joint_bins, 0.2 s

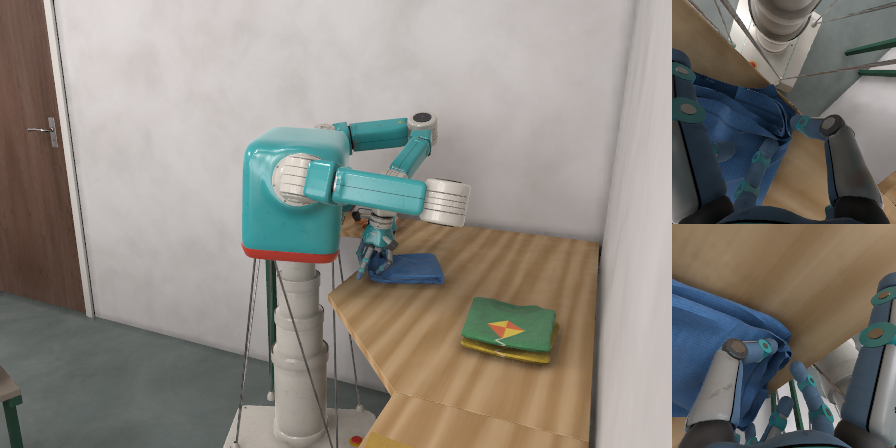R joints 83 36 -86 137 82 -76 -41, 211 -79 33, -15 6 -99, -92 36 16, 23, tips 0 -18 123, 97 0 108, 0 18 123, -96 0 108. L joints 100 27 -96 126 -83 65 -88, 223 56 37, -19 7 -98, -91 35 20, 23, tips 0 18 123, 96 0 108, 0 -18 123, -94 0 110. Torso joints 365. Base. Camera 197 -1480 564, -6 96 -28, 100 6 0

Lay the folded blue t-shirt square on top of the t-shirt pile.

129 125 129 132 127 127 135 46 128 128 128 128 128 128 128 128 128 128 128 128 125 129 131 128 137 129 122 47 128 128 128 128 128 128 128 128 128 128 128 128 128 128 128 128
